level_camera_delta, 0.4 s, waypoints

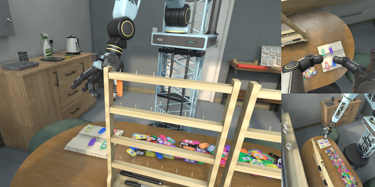R -145 269 606, -26 90 -36, -84 -3 54, 26, tips 0 -26 158, 30 124 157, 0 24 160, -30 124 157. Camera 1227, 1 37 93, 100 -4 0

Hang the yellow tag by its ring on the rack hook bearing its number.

R422609589542466479499t500500500i500500500m500500500r500500500
